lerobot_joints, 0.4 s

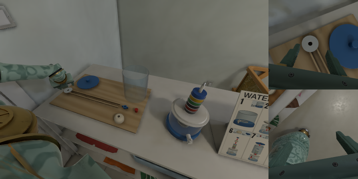R joints 21 80 -55 121 76 -72 74, 296 -386 737, 0 0 -100, -13 -99 0, 110. L joints 76 100 -97 90 -141 55 68, 333 741 864, 21 52 -83, 93 -36 0, 65. Torso joints 294. Base. Head 36 42. Camera 151 50 1336, 60 44 -67, 59 -81 0
{"right_j1.pos": 21.4, "right_j2.pos": 79.5, "right_j3.pos": -55.2, "right_j4.pos": 120.7, "right_j5.pos": 75.8, "right_j6.pos": -72.2, "right_j7.pos": 73.8, "right_grip.pos": 100, "left_j1.pos": 75.6, "left_j2.pos": 100.2, "left_j3.pos": -97.4, "left_j4.pos": 90.4, "left_j5.pos": -140.5, "left_j6.pos": 54.7, "left_j7.pos": 68.1, "left_grip.pos": 59, "t1.pos": 294.1, "forward.pos": 0.0, "left.pos": 0.0, "turn_left.pos": 0.0, "pan.pos": 36.2, "tilt.pos": 42.3}

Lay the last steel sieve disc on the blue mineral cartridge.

{"right_j1.pos": 21.4, "right_j2.pos": 79.5, "right_j3.pos": -55.2, "right_j4.pos": 120.7, "right_j5.pos": 75.8, "right_j6.pos": -72.2, "right_j7.pos": 73.8, "right_grip.pos": 100, "left_j1.pos": 75.3, "left_j2.pos": 99.8, "left_j3.pos": -97.8, "left_j4.pos": 89.1, "left_j5.pos": -139.9, "left_j6.pos": 54.1, "left_j7.pos": 68.5, "left_grip.pos": 59, "t1.pos": 294.1, "forward.pos": 0.0, "left.pos": 0.0, "turn_left.pos": 0.0, "pan.pos": 36.1, "tilt.pos": 42.4}
